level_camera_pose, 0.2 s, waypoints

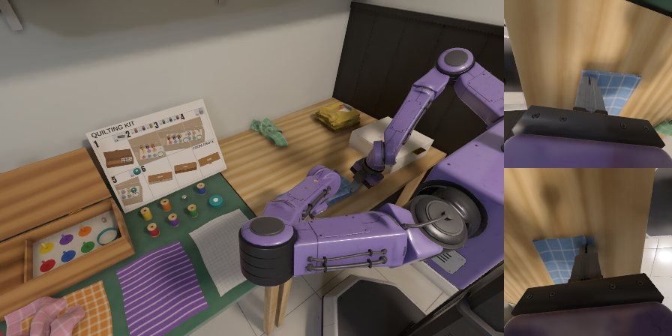R 374 695 653, -14 97 22, 52 26 -81, 2. L 157 695 529, -14 97 21, -52 -25 81, 2. Base. Camera 717, -1 67 74, 100 2 0
R593674413486597522552526419002 L539674382486597521448475581002 B500500500

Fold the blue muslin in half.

R594674413487597521552524418036 L539674382487597520448476582036
